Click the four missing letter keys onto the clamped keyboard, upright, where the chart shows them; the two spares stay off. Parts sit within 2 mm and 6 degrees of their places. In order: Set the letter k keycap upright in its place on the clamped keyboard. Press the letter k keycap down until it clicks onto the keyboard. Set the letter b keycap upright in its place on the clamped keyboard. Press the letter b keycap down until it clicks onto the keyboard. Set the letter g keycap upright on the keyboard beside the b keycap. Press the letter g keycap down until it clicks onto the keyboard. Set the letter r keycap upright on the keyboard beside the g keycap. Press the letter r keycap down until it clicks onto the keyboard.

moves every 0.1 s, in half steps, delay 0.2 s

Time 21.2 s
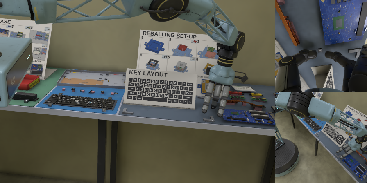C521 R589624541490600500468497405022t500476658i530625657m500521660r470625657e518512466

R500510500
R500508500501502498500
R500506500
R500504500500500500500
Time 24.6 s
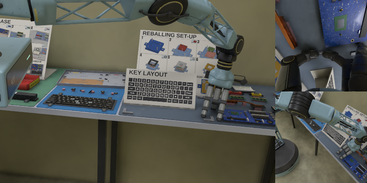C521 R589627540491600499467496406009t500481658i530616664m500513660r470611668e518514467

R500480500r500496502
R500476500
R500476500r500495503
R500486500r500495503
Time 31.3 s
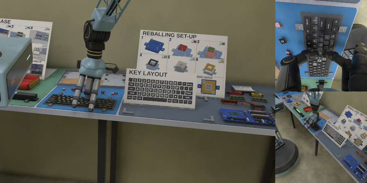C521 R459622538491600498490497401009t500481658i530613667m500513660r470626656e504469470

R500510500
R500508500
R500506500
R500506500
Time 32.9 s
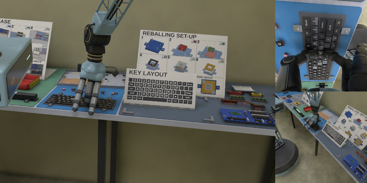C521 R459625539491600498490497401009t500481658i530619662m500513660r470626656e504471471

Rt500498500m500502500
Rt500498500
Rt500496500m500503500
hold
Rt500497500
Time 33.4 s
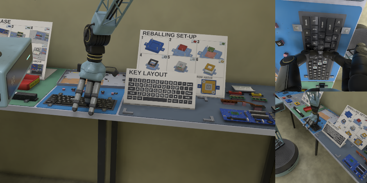C521 R459625539491600498490497401012t500480657i530614666m500515660r470626656e504471471

Rt500498500
Rt500498500
R500496500t500500501
R501492498499500497500t500501500
R499492489497500495500t500503500i500506495m500502500
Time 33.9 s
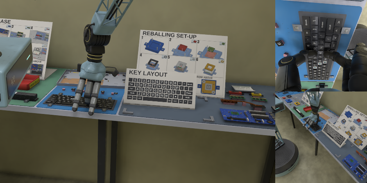C521 R459625539491600498490497401017t500477657i530614666m500517660r470626656e504471471

R497496482497500491500r500499501
R497500478495500488500t500502500i500505496
R496500480495500488500i500505496
R498504487496500492500i500505496
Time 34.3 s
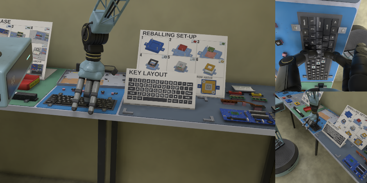C521 R459624536496600497490496401016t500479657i530616665m500518660r470626656e500467474

R501508496i500505496
R500510500i500505495
R500508500t500500501i500504496
R500508500i500504496
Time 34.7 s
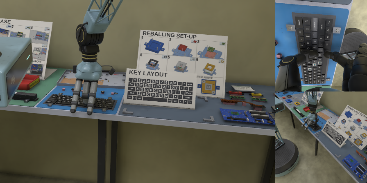C521 R459625534500600495490495401016t500480657i530621661m500518660r470625656e498466476

R501510498
R499510497t500499503
R499510497t500498503
hold
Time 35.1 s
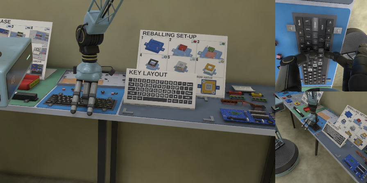C521 R459626534500600495490495401014t500481656i530620661m500518659r470625656e498466476

Rt500497504
R499498497
R499484497m500500501
R498462499t500497503
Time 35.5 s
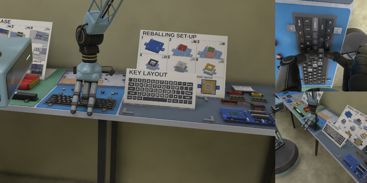C521 R459625534500600495489495401015t500480657i530621661m500518660r470625656e498466476

R500448500t500499500
R501462498t500501499
Rt500501498
Ri500505496
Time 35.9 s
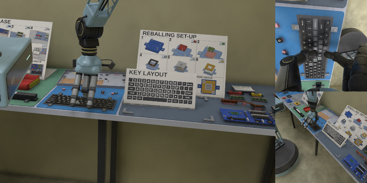C521 R459617534500600495490495401017t500478659i530621661m500518660r470625656e497460472

Rt500501499
R499500502t500499500m500502500
R497500516500504500500t500497500i500501499m500503500
R496502530500510500500
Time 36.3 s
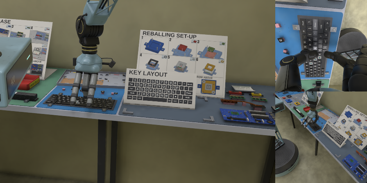C521 R459617534500600494490495401016t500479658i530625657m500519660r470625656e497460472

R494502544499514502500
R495502553499516502500
R494504563500518500500
R492504569500520500500
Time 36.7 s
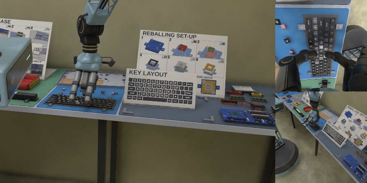C521 R458618543499600494480494402022t500476658i530625657m500521660r470625656e496464477

R492504569500522500500
R495502568500520500500
R493502561500518500500
R493502553502516501500
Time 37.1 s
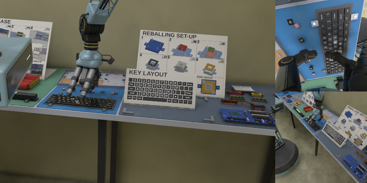C521 R456619557498600493466493406022t500476658i530625657m500521660r470625656e494469486

R495502541502512501500
R498502531500508500500
R499500516500504500500
hold
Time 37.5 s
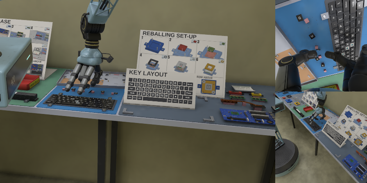C521 R455619567497600493457492410022t500476658i530625657m500521660r470625656e492473491

R500498500
R500500500
hold
R501506498
